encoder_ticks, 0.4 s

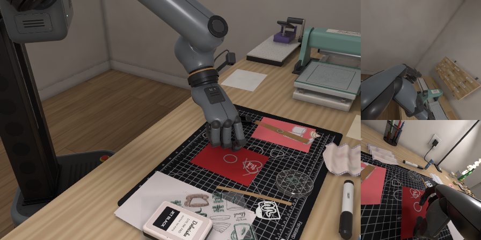R joints -53 136 9 83 -90 44 -81, 471 -599 26, 1 -2 -100, 19 -98 2, 15, tips 17 24 108, 26 67 109, 6 44 75, -13 40 67. L joints 80 63 -40 119 -129 74 -41, 556 -14 399, 51 -79 -34, -81 -57 9, 96, tips 17 13 122, 29 -106 124, 6 -107 125, -18 -107 121. Torso joints 524. Camera 276 -1144 445, 16 84 -52, 98 -20 -2
1446,3593,2155,2992,1024,2549,1121,15,17,24,108,26,67,109,6,44,75,-13,40,67,2955,2760,1589,3407,579,2886,1586,96,17,13,122,29,-106,124,6,-107,125,-18,-107,121,524

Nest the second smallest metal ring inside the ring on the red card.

1420,3637,2229,3047,1045,2710,1337,15,17,25,108,26,68,109,6,44,75,-13,41,66,2954,2761,1589,3407,579,2885,1586,96,17,13,122,29,-106,124,6,-107,125,-18,-107,121,525
